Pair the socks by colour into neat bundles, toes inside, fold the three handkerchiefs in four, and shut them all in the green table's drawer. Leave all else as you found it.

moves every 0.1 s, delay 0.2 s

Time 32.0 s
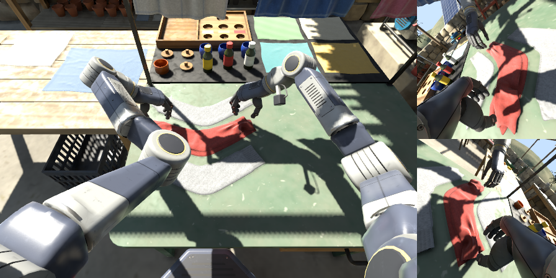C555 R531637373500600500403500524044t515517624i521576626m504576625r487577621l472579609e584596300 L455638369500600500406500467044t515483625i521424625m504424625r487423621l472421610e473594304 E500555

R503500496500483500500 L496501495500517500500
R502501495500484500500 L496502495500516500500
R502501496500485500500 L497502496500516500500
R502501496500485500500 L497501496500515500500e489493507
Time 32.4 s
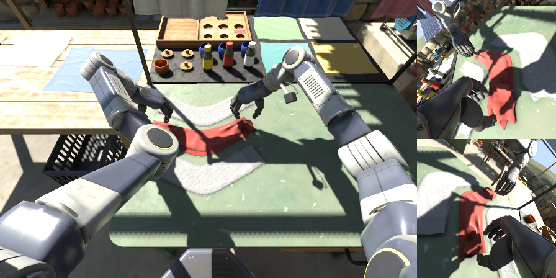C555 R532638372500600500400500498044t515517624i521576626m504576625r487577621l472579609e581592304 L453639367500600500400500494044t515483625i521424625m504424625r487423621l472421610e467593307 E500555

R502500496500486500500 L497500496500514500500
R502500496500488499500 L498500496500513500500
R501500497500489500500 L498501496500511500500
R501500497500490500500 L498501497500510500500
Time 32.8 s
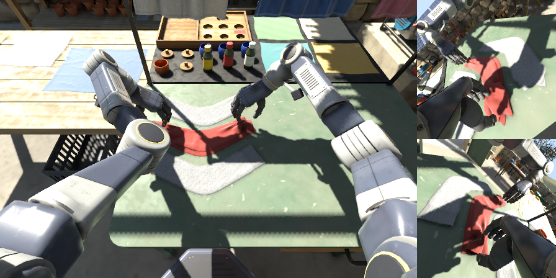C555 R533639371500600500403500476044t515517624i521576626m504576625r487577621l472579609e577588308 L452640366500600500401500517044t515483625i521424625m504424625r487423621l472421610e463591309 E500555

R500500497500492500500 L498500497500508500500
R501499497500496500500 L498499498500504499500
R500499498
hold
